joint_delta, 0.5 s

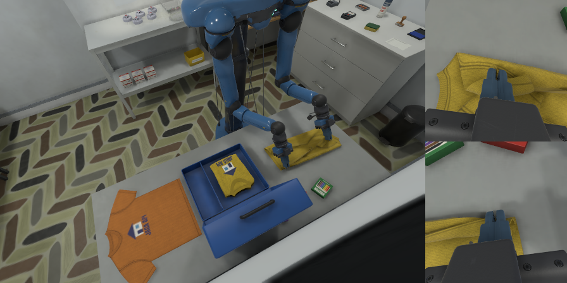R joints -14 8 99 -12 -71 18, 608 -124 819, 62 -4 -79, -7 -100 0, 3. L joints -4 4 108 -1 -66 1, 606 178 851, 71 -4 -71, -6 -100 0, 4. Torso joints 622. Base. Camera 874 -653 1823, -51 21 -83, 48 87 -8

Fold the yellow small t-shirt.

R487451517466580528497 L506438513509574489502 B500500500
